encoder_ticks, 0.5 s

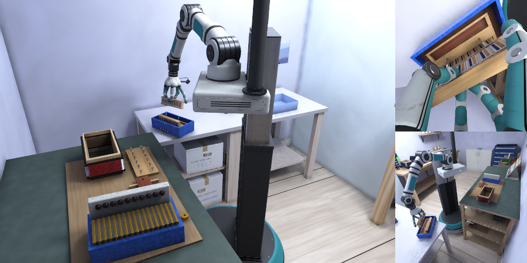R joints 61 65 73 10 48 -127, 387 -520 860, 6 15 -99, 51 85 16, 18, tips 0 -18 146, 89 -29 145, 10 13 145, -10 13 146, -89 -29 145. Torso joints 800. Base. Camera 36 1231 1510, 10 -89 -44, -99 -10 -1
2739,2786,2877,2156,2599,606,18,0,-18,146,89,-29,145,10,13,145,-10,13,146,-89,-29,145,800,0,0,2048

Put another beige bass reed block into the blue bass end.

2758,2890,2818,2166,2552,612,3,0,0,135,90,-29,145,14,2,142,-12,0,141,-89,-29,145,800,0,0,2048
